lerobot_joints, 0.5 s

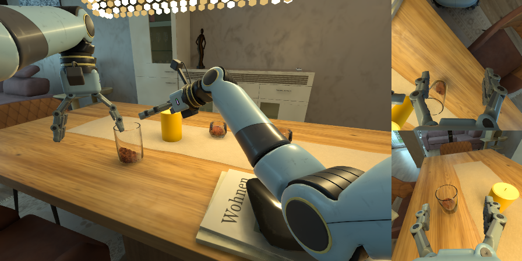R joints 39 3 80 40 -61 144, 730 -142 173, 74 52 -42, 57 -82 -2, 104. L joints 77 -19 28 -4 -107 18, 634 28 161, -11 0 -99, 0 100 0, 104. Torso joints 375. Camera 162 -36 334, 86 -36 -37, -39 -92 0
{"right_j1.pos": 39.4, "right_j2.pos": 2.8, "right_j3.pos": 80.5, "right_j4.pos": 39.8, "right_j5.pos": -61.3, "right_j6.pos": 144.3, "right_grip.pos": 100, "left_j1.pos": 77.0, "left_j2.pos": -19.5, "left_j3.pos": 27.5, "left_j4.pos": -3.8, "left_j5.pos": -107.1, "left_j6.pos": 18.1, "left_grip.pos": 100, "t1.pos": 375.4}

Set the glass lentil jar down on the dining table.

{"done": true}
